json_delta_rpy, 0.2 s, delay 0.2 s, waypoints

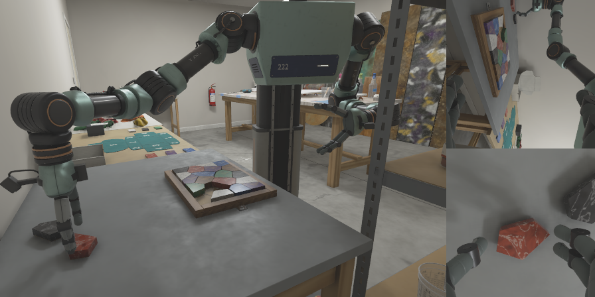R 471 -633 45, 0 0 -100, -94 -35 0, 77, tips 0 -48 146, 12 46 147, -12 46 147. L 203 28 162, 0 -99 -15, -4 -15 99, 126, tips 0 75 145, 12 -74 147, -12 -74 147. Base. Camera 948 -392 328, -95 13 -27, 14 99 -3

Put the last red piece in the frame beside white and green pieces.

{"right": {"position": {"x": 0.0, "y": 0.0, "z": -14.0}, "rotation": {"roll": 0.0, "pitch": 0.1, "yaw": 0.8}, "grip": 0.53, "thumb": {"thumb_x": 0.0, "thumb_y": 5.0, "thumb_z": 0.0}, "index": {"index_x": 0.0, "index_y": -5.0, "index_z": 0.0}, "middle": {"middle_x": 0.0, "middle_y": -5.0, "middle_z": 0.0}}, "left": {"position": {"x": -0.1, "y": 0.7, "z": 0.0}, "rotation": {"roll": -0.1, "pitch": -0.1, "yaw": 0.0}}, "base": {"forward": -0.5, "left": 0.4, "turn_left": 0.0}}
